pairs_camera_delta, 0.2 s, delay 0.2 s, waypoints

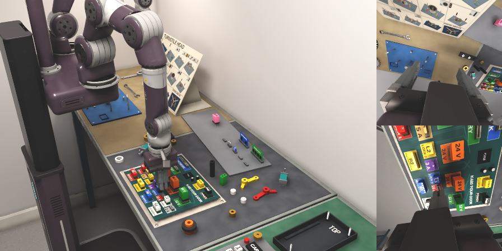R -83 188 1296, 2 87 49, 90 -23 38, 4. L -177 -318 1751, 3 88 48, 51 40 -76, 94. Base. Camera 846, -3 -88 -48

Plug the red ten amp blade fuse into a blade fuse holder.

R: position x=+1 y=+12 z=+6 rotation rx=-0.2 ry=+0.6 rz=+0.0 grip=-4 | L: position x=+1 y=+0 z=+1 rotation rx=+0.0 ry=+0.0 rz=+0.0 | base forward=+0 left=+1 turn_left=+0.0
